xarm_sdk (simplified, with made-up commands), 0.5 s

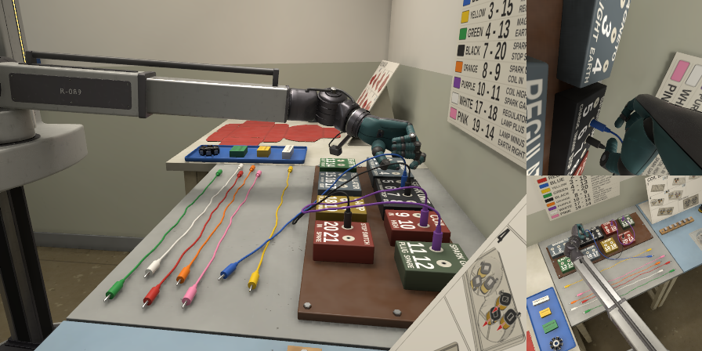R 954 27 85, 27 -86 -43, 95 31 -3, 5, tips 17 30 104, 18 66 105, 7 34 80, -8 31 75, -18 31 68. Base. Camera 829 -762 314, -19 93 -30, 98 20 -2
arm.set_servo_cartesian([953.8, 26.5, 84.8, -176.1, 64.7, 111.5])
arm.set_gripper_position(43)
arm.move_thumb(17.4, 30.0, 103.9)
arm.move_index(17.8, 65.9, 105.3)
arm.move_middle(6.8, 33.6, 79.8)
arm.move_ring(-8.4, 31.4, 75.3)
arm.move_little(-18.0, 31.0, 68.1)
base.move(0.0, 0.0, 0.0)

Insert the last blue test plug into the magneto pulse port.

arm.set_servo_cartesian([907.0, -22.8, 136.0, -177.7, 63.5, 104.6])
arm.set_gripper_position(44)
arm.move_thumb(17.3, 30.0, 104.5)
arm.move_index(17.8, 65.6, 105.4)
arm.move_middle(6.6, 35.4, 85.7)
arm.move_ring(-8.4, 31.4, 77.3)
arm.move_little(-18.2, 32.4, 70.8)
base.move(0.0, 0.1, 0.0)
